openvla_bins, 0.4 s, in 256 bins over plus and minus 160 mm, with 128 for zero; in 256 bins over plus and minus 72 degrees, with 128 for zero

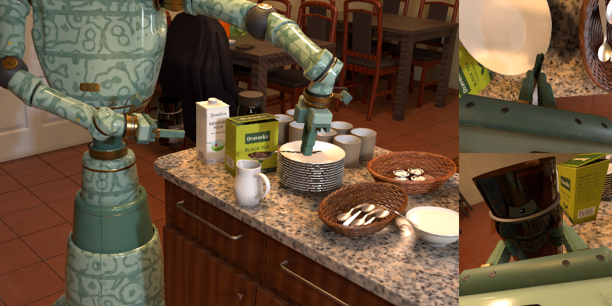R -152 -67 1669, 92 6 39, 35 34 -87, 72. L 189 -10 1437, -12 88 47, 22 48 -85, 9. Camera 1533, 2 -93 -36

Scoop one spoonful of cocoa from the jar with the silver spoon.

130 152 139 128 128 128 146 120 106 111 133 147 103 1
